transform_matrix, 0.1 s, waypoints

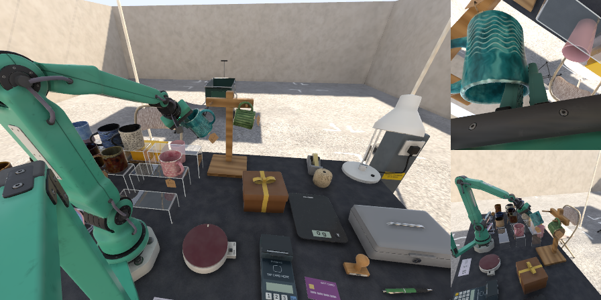R 361 229 290, 61 39 -69, -79 22 -57, 9. Camera 35 -449 609, 53 67 -52, 79 -62 0
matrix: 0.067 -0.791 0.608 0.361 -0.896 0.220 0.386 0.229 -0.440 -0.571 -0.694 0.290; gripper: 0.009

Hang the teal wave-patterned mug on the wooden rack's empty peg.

matrix: 0.457 -0.453 0.765 0.367 -0.887 -0.293 0.356 0.171 0.063 -0.842 -0.536 0.294; gripper: 0.000
